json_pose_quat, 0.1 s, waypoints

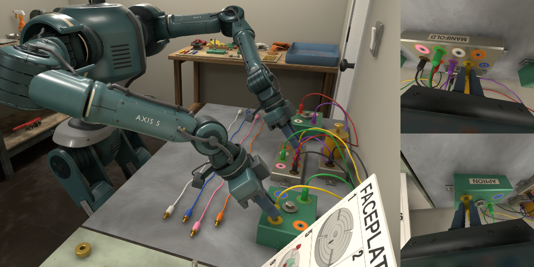R 612 -302 81, 58 22 -78, -35 94 1, 10. L 628 50 60, 61 -12 -79, 20 98 0, 10. Base. Camera 657 -809 484, -33 84 -44, 93 36 0
{"right": {"position": [0.612, -0.302, 0.081], "rotation": [0.325, -0.167, 0.929, 0.062], "gripper": 0.010}, "left": {"position": [0.628, 0.050, 0.060], "rotation": [0.326, 0.094, 0.940, -0.030], "gripper": 0.010}, "base": [0.000, 0.000, 0.000]}

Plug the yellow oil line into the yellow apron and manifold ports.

{"right": {"position": [0.610, -0.303, 0.047], "rotation": [0.295, -0.167, 0.939, 0.058], "gripper": 0.000}, "left": {"position": [0.626, 0.051, 0.026], "rotation": [0.297, 0.095, 0.950, -0.027], "gripper": 0.000}}
